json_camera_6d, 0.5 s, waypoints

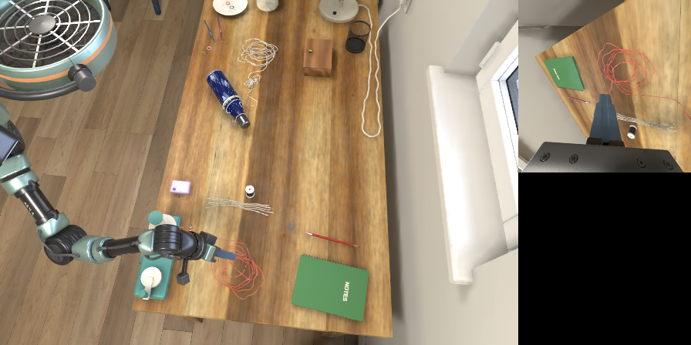R -79 231 1076, 54 32 78, -76 -22 62, 0. Camera 1954, -1 -44 -90
{"arm": {"position": [-0.079, 0.231, 1.076], "rotation": [-0.369, 0.921, -0.122, -0.756, -0.221, 0.616], "gripper": 0.000}}

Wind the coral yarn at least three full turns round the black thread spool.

{"arm": {"position": [-0.078, 0.207, 1.022], "rotation": [-0.148, 0.955, -0.257, -0.713, 0.077, 0.697], "gripper": 0.000}}
